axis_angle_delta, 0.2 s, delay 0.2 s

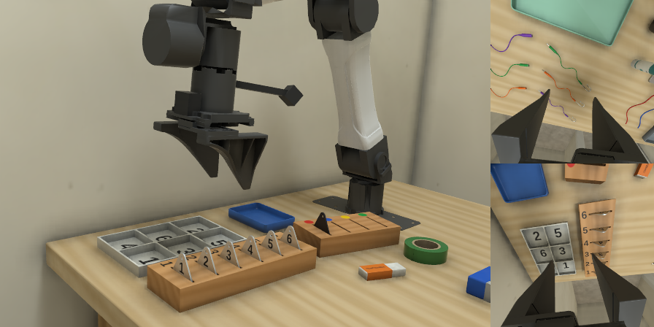R 398 -293 120, 6 -1 -100, 0 100 -1, 66. L 398 292 122, -1 1 -100, -6 100 1, 75. Camera 881 256 311, -66 -71 -23, -74 67 4

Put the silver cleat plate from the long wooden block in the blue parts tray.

right position: 0.3 1.5 -0.5; rotation: -0.03 0.03 1.00 15.2; gripper: 5.5
